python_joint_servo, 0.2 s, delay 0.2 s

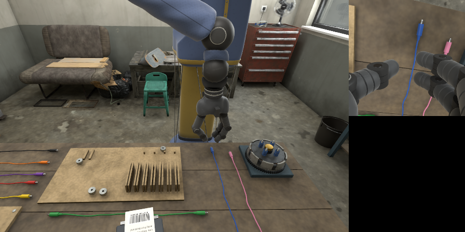R joints 107 26 -121 110 -59 8 72, 703 -59 128, -1 8 -100, -18 98 8, 21, tips 0 -22 176, 15 21 178, -15 21 178. Torso joints 733. Base. Camera 1228 -191 579, -82 -1 -57, -2 100 1
arm.servo_j([1.870, 0.447, -2.108, 1.919, -1.030, 0.132, 1.259])
arm.gripper.move(0.021)
arm.move_thumb(0.000, -0.022, 0.176)
arm.move_index(0.015, 0.021, 0.178)
arm.move_middle(-0.015, 0.021, 0.178)
torso.move(0.733)
base.move(0.000, 0.000, 0.000)

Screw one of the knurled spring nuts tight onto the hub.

arm.servo_j([1.913, 0.566, -2.214, 1.986, -1.022, 0.101, 0.666])
